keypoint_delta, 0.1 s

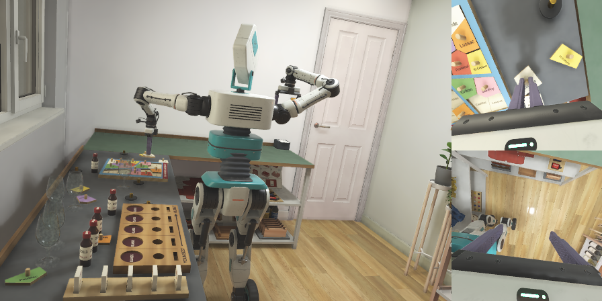R 397 192 2117, 0 100 0, 97 0 25, 128. L -429 556 2133, 0 100 0, -2 0 100, 11. Base. Camera 614, 3 22 98, 99 -13 0

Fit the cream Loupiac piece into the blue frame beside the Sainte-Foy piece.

R500500500 L514478478502500488498500510 B500500500
